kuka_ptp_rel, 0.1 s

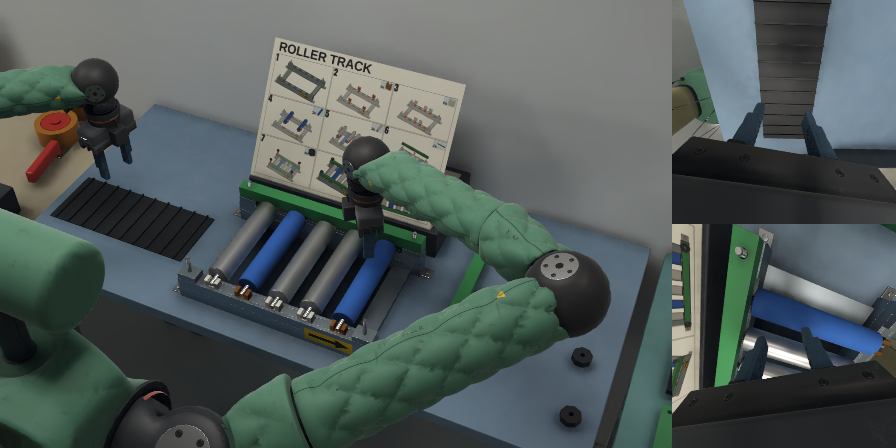R joints 114 47 -116 114 -79 76 -62, 713 -204 115, 1 0 -100, -83 -55 -1, 46. L joints 104 65 -97 119 -82 92 -47, 657 339 160, 0 0 -100, 98 -19 0, 51. Torso joints 591. Base. Camera -390 -682 1322, 65 32 -69, 43 -90 -1

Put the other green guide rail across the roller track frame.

R: PTP_REL {A1 0.27, A2 1.90, A3 -0.17, A4 1.27, A5 -0.59, A6 0.30, A7 -4.26}
L: PTP_REL {A1 0.08, A2 -0.01, A3 0.05, A4 -0.05, A5 0.10, A6 0.10, A7 -0.03}
SET_torso({t1 -1.5})
